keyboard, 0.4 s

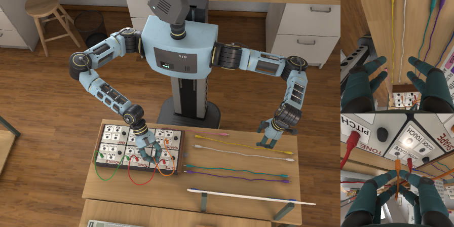R -164 1266 479, 31 74 -59, 89 -1 45, 1, tips 19 -7 131, 19 11 131, -19 6 130, -19 -5 130. L 298 1241 549, -25 97 2, -18 -2 -98, 44, tips 18 30 131, 19 -30 131, -19 -30 131, -19 30 131. Base. Camera 1383, -7 87 48, 100 8 0

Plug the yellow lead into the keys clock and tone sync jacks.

R> x1 L> d82 f37 s7 e2 l4
